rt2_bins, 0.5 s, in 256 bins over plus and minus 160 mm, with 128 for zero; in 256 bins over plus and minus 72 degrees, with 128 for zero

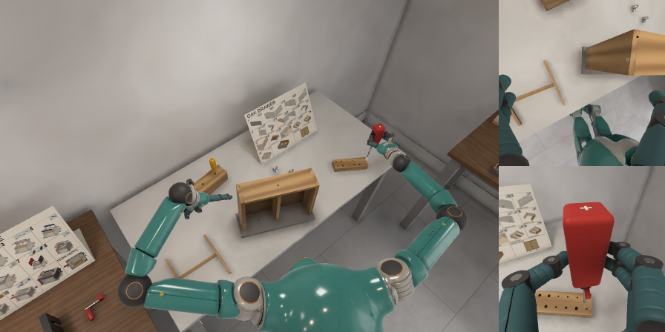R 741 -473 258, 95 2 -31, 4 -100 4, 34, tips 0 -22 142, 12 30 148, -12 30 148. L 421 335 337, 29 -28 -92, 10 -94 32, 126, tips 0 92 134, 12 -90 136, -12 -90 136. Base. Camera -203 241 1403, 60 -6 -80, -13 -99 -2

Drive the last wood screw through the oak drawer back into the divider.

0 102 186 191 128 128 142 215 128 128 128 128 128 128 128 128 128 128 128 128 128 128 128 0 128 128 128 128 128 128 128 128 128 128 128 128
